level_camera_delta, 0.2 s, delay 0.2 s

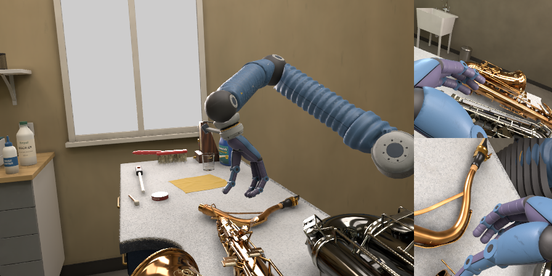R 69 301 943, -23 94 -25, 91 30 29, 54, tips 15 7 144, 23 76 142, 6 76 142, -10 77 137. L 523 68 514, -69 49 54, 63 4 77, 116, tips 15 27 139, 23 -111 142, 6 -111 142, -11 -111 137. Camera 415, -1 16 99, 100 5 0

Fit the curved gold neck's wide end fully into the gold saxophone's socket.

R488521515528472504499t500500500i500500500r500500500 L500500500500500500500
